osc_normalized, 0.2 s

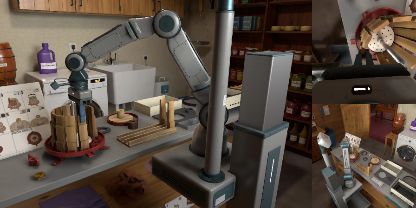R 369 412 927, 0 0 -100, 100 2 0, 9. Base. Camera -539 772 1265, 74 -61 -28, -63 -78 1

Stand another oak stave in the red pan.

[0.000, 0.000, 0.000, 0.000, 0.000, 0.000, 0.56, 0.000, 0.000, 0.000]
